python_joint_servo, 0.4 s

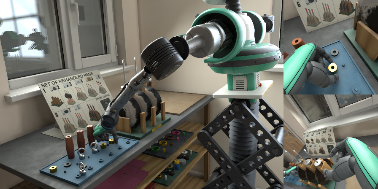R joints 76 105 -70 137 131 -25 31, 390 -182 383, 1 88 -47, 100 -2 0, 21, tips 14 22 125, 15 72 126, 6 43 74, -10 40 66, -22 39 59. L joints 58 82 -93 95 123 -12 -14, 445 361 25, 0 -42 -91, -100 0 0, 21, tips 15 -22 125, 15 -72 126, 6 -44 74, -10 -40 66, -22 -39 60. Torso joints 288. Base. Camera -275 1145 490, 55 -80 -25, -83 -56 -6
right.servo_j([1.327, 1.836, -1.228, 2.390, 2.295, -0.440, 0.550])
right.gripper.move(0.021)
right.move_thumb(0.014, 0.022, 0.125)
right.move_index(0.015, 0.072, 0.126)
right.move_middle(0.006, 0.043, 0.074)
right.move_ring(-0.010, 0.040, 0.066)
right.move_little(-0.022, 0.039, 0.059)
left.servo_j([1.008, 1.424, -1.621, 1.663, 2.142, -0.203, -0.238])
left.gripper.move(0.021)
left.move_thumb(0.015, -0.022, 0.125)
left.move_index(0.015, -0.072, 0.126)
left.move_middle(0.006, -0.044, 0.074)
left.move_ring(-0.010, -0.040, 0.066)
left.move_little(-0.022, -0.039, 0.060)
torso.move(0.288)
base.move(0.000, 0.000, 0.000)

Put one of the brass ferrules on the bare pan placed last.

right.move_little(-0.021, 0.040, 0.059)
left.servo_j([1.012, 1.421, -1.632, 1.664, 2.116, -0.184, -0.214])
left.gripper.move(0.017)
left.move_thumb(0.015, -0.026, 0.125)
left.move_index(0.015, -0.068, 0.126)
